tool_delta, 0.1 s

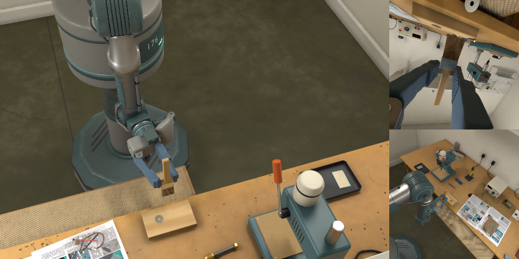R -42 1031 643, 49 1 -87, 87 -1 49, 31. Camera 1132, 1 79 61, 100 -2 0

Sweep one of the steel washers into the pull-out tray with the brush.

R491474532500500500469
